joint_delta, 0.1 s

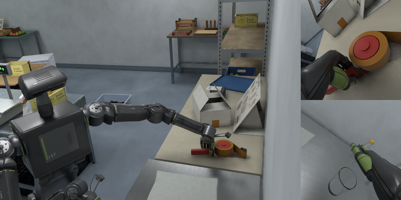R joints 51 17 -46 103 24 -74 31, 570 0 1002, 28 13 -95, 86 40 31, 30, tips 55 104 74, 27 143 96, 5 153 102, -18 145 98, -40 123 85. L joints 57 68 -77 40 60 -81 112, 320 754 825, -1 0 -100, 69 -73 0, 16, tips 16 -29 124, 21 -61 125, 4 -60 126, -13 -59 122, -28 -59 110. Torso joints 436. Base. Camera 1242 -335 1845, -72 55 -42, 63 77 -9

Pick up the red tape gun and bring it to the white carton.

R500500500501500500500500t500500500i500500500r500500499l500500500 L505504501505497494500484t504460480i499521490m500511494r501506498l500503499 B500500500
